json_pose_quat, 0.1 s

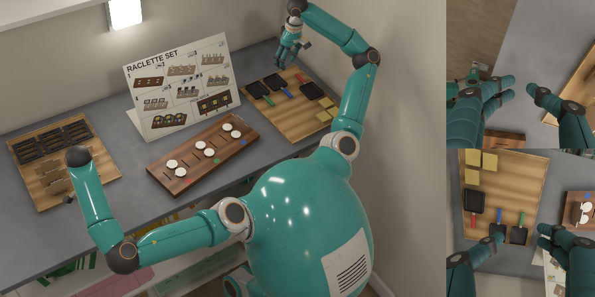R 468 -334 253, 1 1 -100, -14 99 1, 46, tips 0 -32 145, 12 31 146, -12 31 147. L 411 509 125, 1 0 -100, 97 25 1, 15, tips 0 17 145, 12 -16 147, -12 -16 146. Base. Camera -486 756 1431, 49 -42 -76, -61 -79 4
{"right": {"position": [0.468, -0.334, 0.253], "rotation": [0.003, -0.072, 0.997, 0.003], "gripper": 0.046, "thumb": [0.000, -0.032, 0.145], "index": [0.012, 0.031, 0.146], "middle": [-0.012, 0.031, 0.147]}, "left": {"position": [0.411, 0.509, 0.125], "rotation": [0.007, 0.611, 0.791, 0.003], "gripper": 0.015, "thumb": [0.000, 0.017, 0.145], "index": [0.012, -0.016, 0.147], "middle": [-0.012, -0.016, 0.146]}, "base": [0.000, 0.000, 0.000]}

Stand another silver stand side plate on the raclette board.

{"right": {"position": [0.468, -0.333, 0.254], "rotation": [0.003, -0.072, 0.997, 0.002], "gripper": 0.047}, "left": {"position": [0.411, 0.510, 0.125], "rotation": [0.008, 0.611, 0.791, 0.002]}, "base": [-0.001, 0.023, -0.036]}
